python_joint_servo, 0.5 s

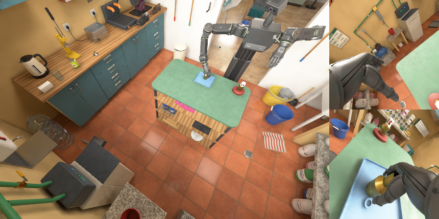R joints 89 81 -123 98 129 -34 -73, 419 -374 918, 0 0 -100, 52 85 0, 64, tips 12 1 104, 17 77 105, 3 78 105, -10 79 102, -23 79 90. L joints 131 18 -107 74 -78 71 -134, 590 32 1349, 0 0 -100, -99 17 0, 81, tips 13 10 103, 18 -89 104, 3 -90 105, -11 -90 102, -24 -88 86. Torso joints 820. Base. Camera 1669 -403 2045, -49 -19 -85, -36 93 0
right.servo_j([1.550, 1.415, -2.155, 1.704, 2.243, -0.596, -1.271])
right.gripper.move(0.064)
right.move_thumb(0.012, 0.001, 0.104)
right.move_index(0.017, 0.077, 0.105)
right.move_middle(0.003, 0.078, 0.105)
right.move_ring(-0.010, 0.079, 0.102)
right.move_little(-0.023, 0.079, 0.090)
left.servo_j([2.284, 0.310, -1.874, 1.296, -1.360, 1.239, -2.340])
left.gripper.move(0.081)
left.move_thumb(0.013, 0.010, 0.103)
left.move_index(0.018, -0.089, 0.104)
left.move_middle(0.003, -0.090, 0.105)
left.move_ring(-0.011, -0.090, 0.102)
left.move_little(-0.024, -0.088, 0.086)
torso.move(0.820)
base.move(0.000, 0.000, 0.000)

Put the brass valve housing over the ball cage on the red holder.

right.servo_j([1.553, 1.416, -2.155, 1.708, 2.237, -0.596, -1.263])
right.gripper.move(0.053)
right.move_thumb(0.012, 0.006, 0.104)
right.move_index(0.017, 0.070, 0.105)
right.move_middle(0.003, 0.073, 0.105)
right.move_ring(-0.010, 0.074, 0.102)
right.move_little(-0.023, 0.069, 0.092)
